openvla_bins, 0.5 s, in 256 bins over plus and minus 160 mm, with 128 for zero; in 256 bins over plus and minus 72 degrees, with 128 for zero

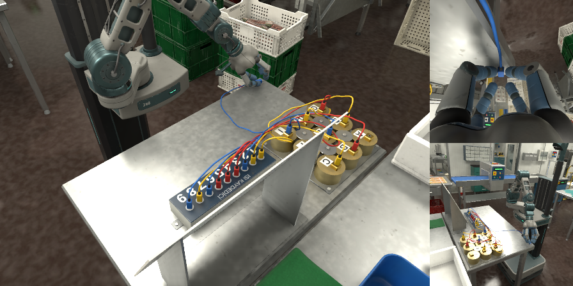R 165 -248 1224, 58 43 69, 32 -90 29, 31, tips 0 -25 157, 24 0 157, 0 26 158, -25 0 157. Base. Camera 717, -1 -71 -71

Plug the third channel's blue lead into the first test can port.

128 130 130 128 128 128 23 128 134 126 118 128 124 128 118 124 137 128 124 128 128 128
